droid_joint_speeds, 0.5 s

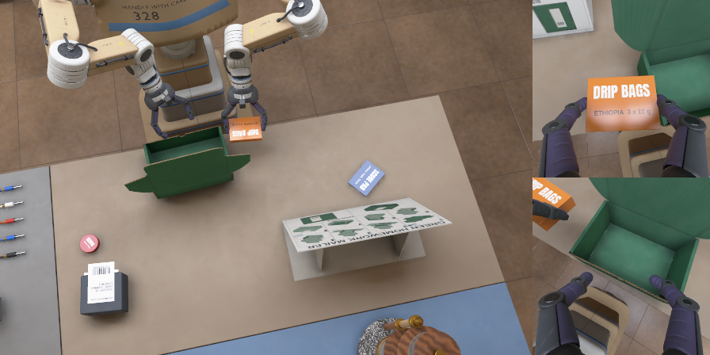R joints 107 1 -116 130 -68 -39 -77, 359 -60 137, 52 24 -82, 42 -91 0, 84, tips 0 -50 146, 0 50 146. L joints 102 18 -113 124 -71 -37 -85, 422 142 137, 56 -10 -82, -17 -98 0, 94, tips 0 57 146, 0 -54 147. Torso joints 482. Base. Camera 1064 22 1545, -31 9 -94, 26 97 1

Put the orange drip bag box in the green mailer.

[0.00, -0.02, 0.00, -0.01, -0.01, 0.01, 0.02, 0.33, 0.000, 0.000, 0.000, 0.000, 0.000, 0.000, 0.00, 0.02, 0.00, 0.01, 0.00, -0.01, 0.00, 0.38, 0.000, 0.000, 0.000, 0.000, 0.000, 0.000, 0.000, 0.027, -0.201, -0.004]
